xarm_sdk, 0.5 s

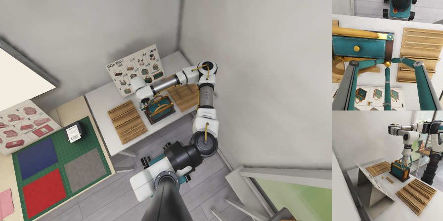R 461 -107 146, 0 1 -100, 42 91 1, 25, tips 0 -19 199, 17 9 200, -16 9 199. Base. Camera 35 -36 1107, 31 -18 -93, -50 -87 0
arm.set_servo_cartesian([461.0, -106.6, 146.2, 179.6, -0.2, 154.9])
arm.set_gripper_position(122)
arm.move_thumb(0.0, -19.2, 199.0)
arm.move_index(16.8, 9.1, 199.6)
arm.move_middle(-16.1, 9.1, 199.3)
base.move(0.0, 0.0, 0.0)

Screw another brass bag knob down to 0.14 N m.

arm.set_servo_cartesian([460.6, -105.8, 146.0, 179.6, -0.2, 154.8])
arm.set_gripper_position(78)
arm.move_thumb(0.0, -15.2, 199.0)
arm.move_index(11.4, 7.0, 199.6)
arm.move_middle(-12.0, 7.1, 199.3)
base.move(-0.1, 0.0, 0.0)
